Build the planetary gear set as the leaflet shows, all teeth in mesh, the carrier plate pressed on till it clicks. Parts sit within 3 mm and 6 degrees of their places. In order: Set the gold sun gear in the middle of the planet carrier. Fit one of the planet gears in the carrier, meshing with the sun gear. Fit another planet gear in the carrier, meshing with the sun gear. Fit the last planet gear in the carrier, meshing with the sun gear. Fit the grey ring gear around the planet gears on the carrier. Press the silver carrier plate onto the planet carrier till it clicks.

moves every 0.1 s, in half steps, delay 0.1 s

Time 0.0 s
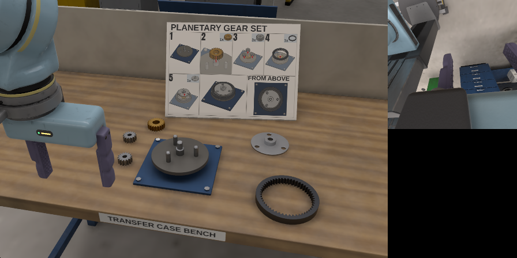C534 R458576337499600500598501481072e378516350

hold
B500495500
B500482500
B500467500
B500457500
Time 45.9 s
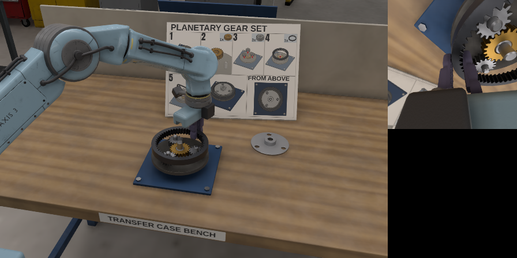C534 R505646459500600497438498422014e443566414

R496512498
R498512499
R498512499
R499512497500500500510
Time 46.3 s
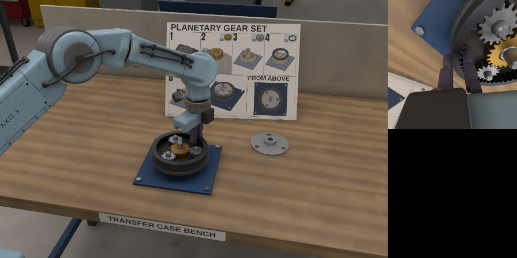C534 R504650459500600497438498422014e443568414

R499508497500500500508
hold
hold
R498504499
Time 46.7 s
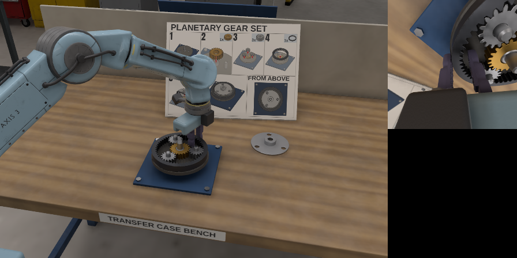C534 R504651458500600498438499422023e443568414

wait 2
R500488500
R499470502499502502500
R501456503504514505500
R504456502509526509521
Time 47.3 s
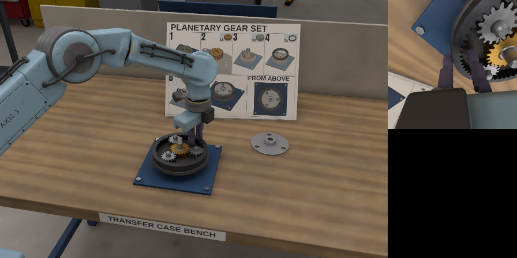C534 R504648459500600497437498422023e443568414

R515462501512530513500
R527470505514532512500
R537486507514534512500
R543494508515534510500
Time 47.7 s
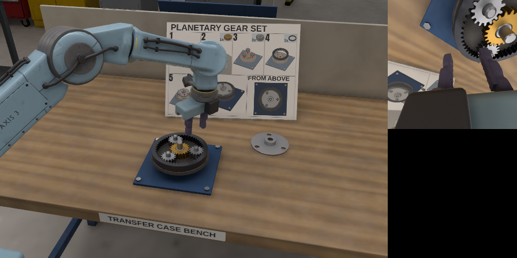C534 R507640459493600506422498437044e446567411

R546502507516534508500
R546500507516534508500
R546500507517534506500
R547504508518534505500
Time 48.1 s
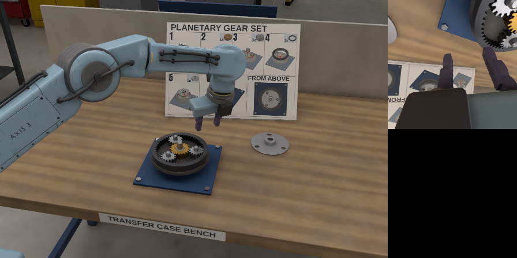C534 R517639461489597520409498459044e454575408

R547504508518534505500
R548504507519534503500
R548504507520534501500
R548502507520534501500
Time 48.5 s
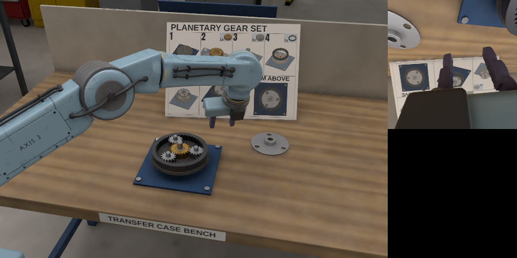C534 R527640463493594535401498484044e460582405

R547506508518532500500
R547506508519532498500
R548508507518534496500
R551510506518534496500
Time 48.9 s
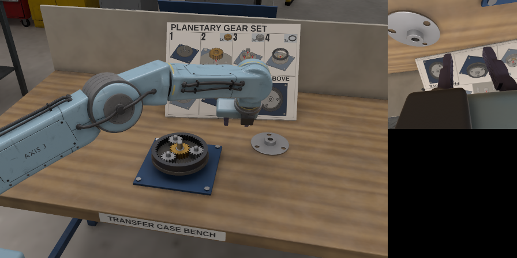C534 R537641464503588548400499509044e464587402

R550512508519534494500
R549512505517536493500
R547514504517536493500
R547516504516534490500
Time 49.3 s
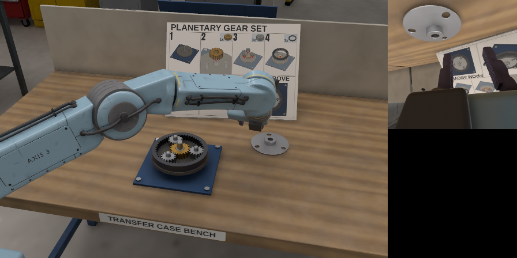C534 R548643466520581556406499534044e466590401

R546518503516534490500
R540516505513532491500
R532514503511524492500
R521510502506516492500
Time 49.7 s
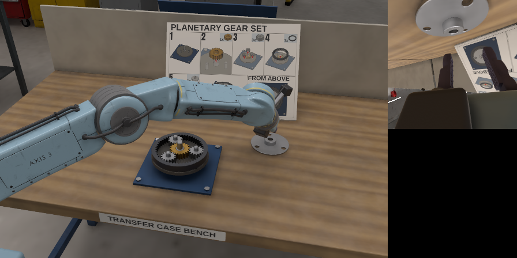C534 R558647466539573557418499557044e466593402

hold
R502502501
R500500500500500500500
R500500500
R500502500
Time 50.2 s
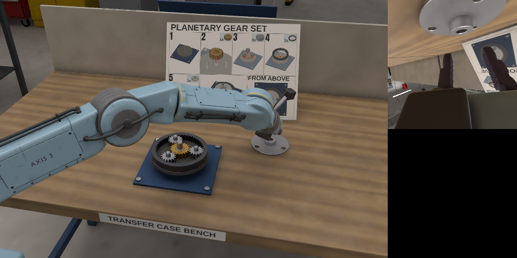C534 R560648466545570556422500562044e466595402

R499520497
R498538495
R499544497
R500536500
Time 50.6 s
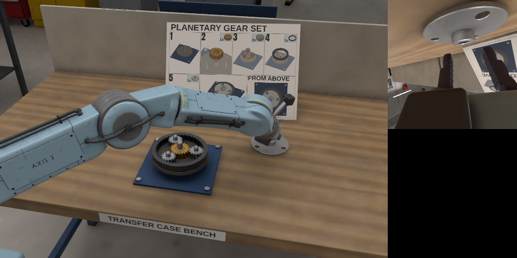C534 R560653466545570556422500562044e466596402

R500526500
R500518500
R500510500
hold
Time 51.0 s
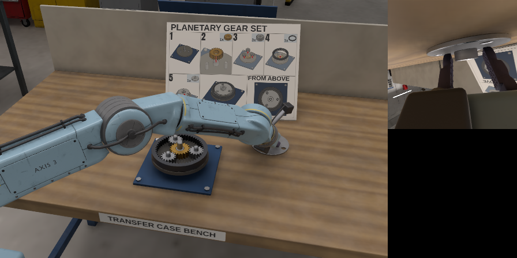C534 R560658466545569556422500562044e467599402

hold
R500502500500500500482
hold
hold
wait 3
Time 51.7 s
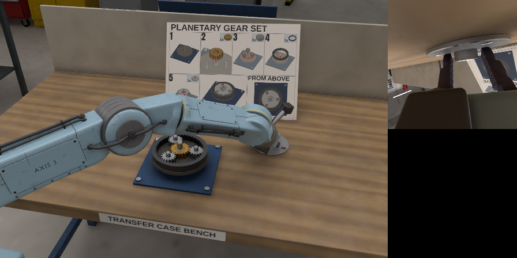C534 R560658466545569557422500562035e467599402

hold
hold
R501500498
R498486499500498500490
R493468496500494500500
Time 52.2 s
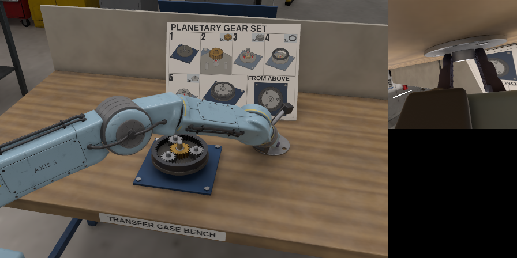C534 R560658466545569557422500562033e467599402

R475440492500490500500e493426478
R453424483500486500500
R432430474500484500500
R421448471500484500500
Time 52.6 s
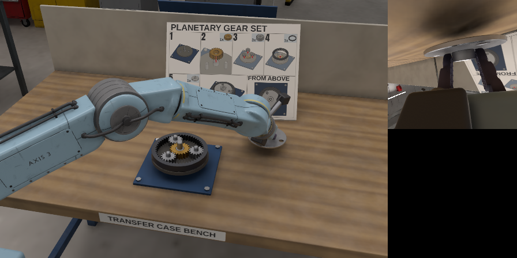C534 R555648464541570559418500557033e466585398

R413462469502484501500
R403468466502482501500
R399476464500482500500
R397480463499482502500
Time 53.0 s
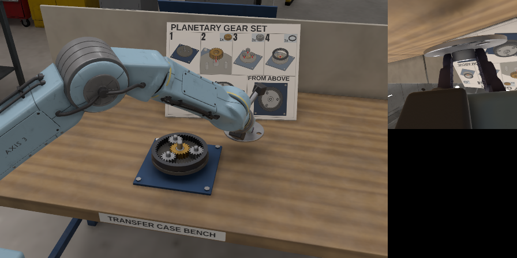C534 R536640457533569564411500546033e461563384

R397484463499482502500
R397488463500482500500
R399494464502482501500
R404496464501482503500
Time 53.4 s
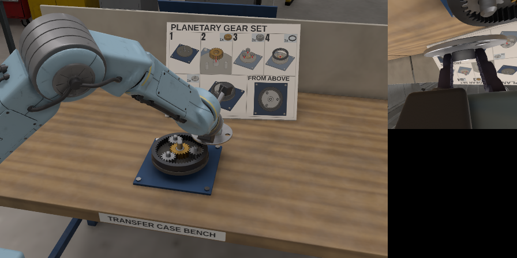C534 R514637450525570567406501534033e457550369

R424496473501486503500
R448498483500492500500
R474500489500496500500
hold
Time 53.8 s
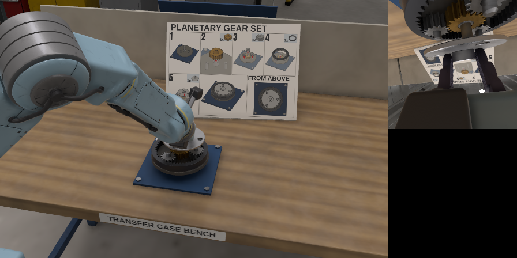C534 R498636444518570569403501524033e456547356

hold
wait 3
R500498500502500501500
R502498501
hold
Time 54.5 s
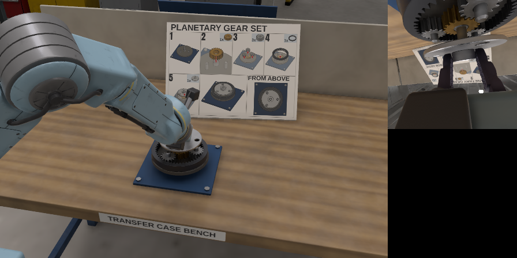C534 R497636443517569570403500523033e456547355

hold
hold
R496500500
R492506503
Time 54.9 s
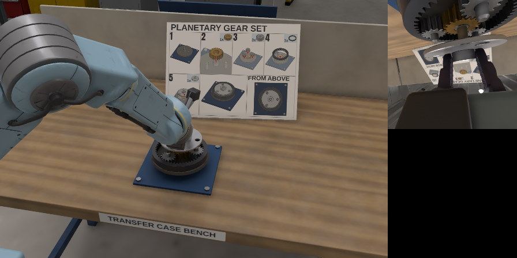C534 R497636444517569570403500523033e456547355

R493514501
R498518499
R499520497
R497524501
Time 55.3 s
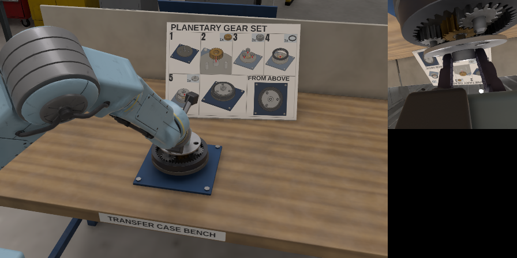C534 R496639444517569570403500524033e459550353

R500526504
R500526504499500502500
R500526509497500501500
R501534512495500502500
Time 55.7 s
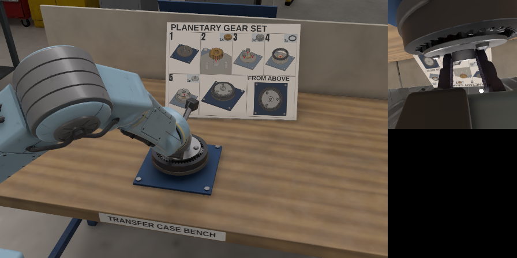C534 R496643444517569570403499524033e463555351

R501538512
hold
R500526509496500500500
R499514506
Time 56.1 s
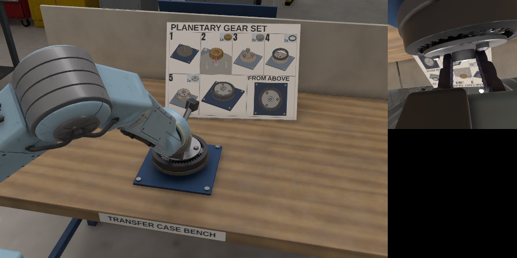C534 R496643444517569570403499524033e463555352

R499502502498500499500
R497494501501500498500
R498492499
hold
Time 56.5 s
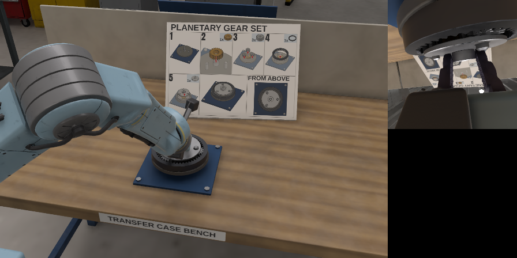C534 R496643444517569570403500524033e463554351

hold
R497492501501498498510
R497492501501498498509
R498498499500500500500
hold
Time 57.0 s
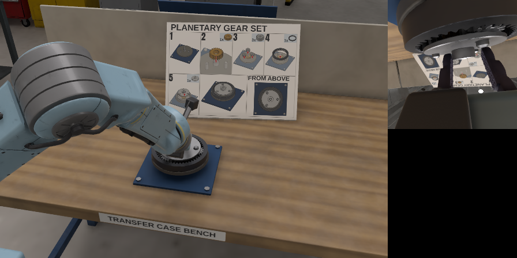C534 R496642444517569570403500523042e462554351

R498492499
R500478500
R499456497500500500518e463458515
R495430493e441438519
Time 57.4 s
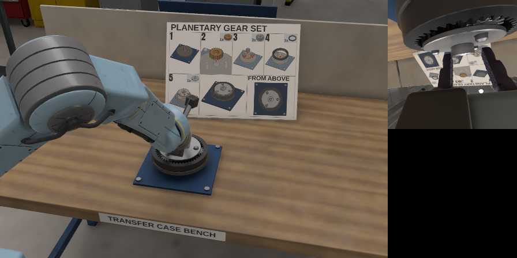C534 R496639444517569570403500523042e458549353

R484418483500500500500e424426513
R466418474e419428497
R453430460e421436480
R443442453e422444469
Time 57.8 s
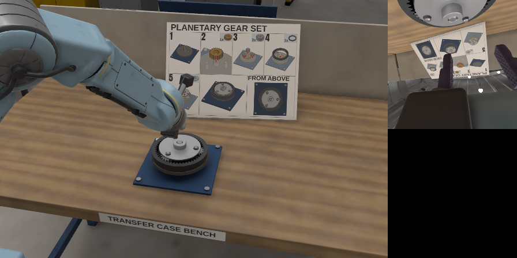C534 R492624440517569570403500523060e446537354

R448458460
R463474472
R480486486
R492496494
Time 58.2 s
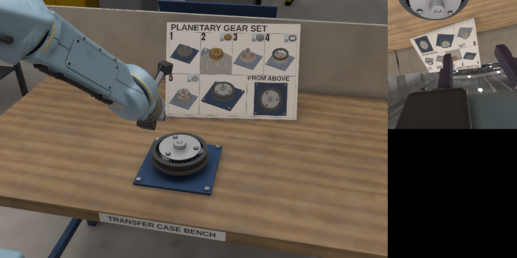C534 R482614432517569570403500523060e431527349

hold
hold
hold
hold
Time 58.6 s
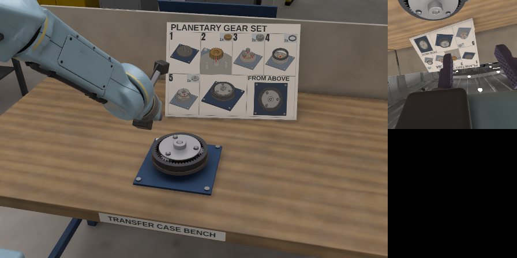C534 R481613431517569570403500523060e430526348

hold
hold
hold
hold
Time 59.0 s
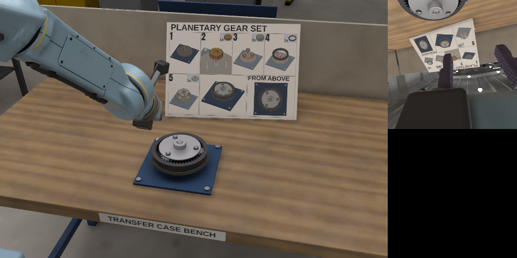C534 R481613431517569570403500523060e430526348

hold
hold
hold
hold
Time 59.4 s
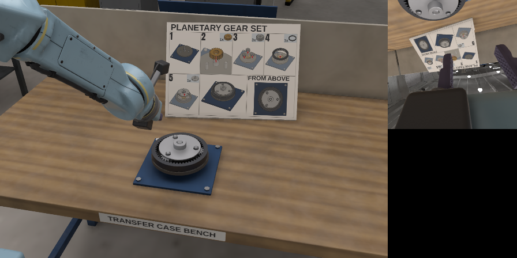C534 R481613431517569570403500523060e430526348

done
